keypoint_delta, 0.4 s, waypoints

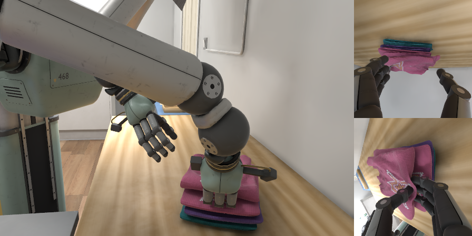R 104 310 535, 13 79 61, -16 62 -77, 2, tips 0 -8 143, 23 5 145, 0 11 147, -23 5 145. L -18 252 674, 66 74 -12, 18 0 98, 105, tips 0 62 145, 23 -60 147, 0 -60 147, -23 -60 147. Base. Camera 398, 1 27 96, 100 -3 0

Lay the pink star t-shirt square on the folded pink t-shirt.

R500500491500503496501497503t500506498i500499499m500494498r500499500 L500500500501500504499500495t500500500i500500500m500500500r500500500 B500500500
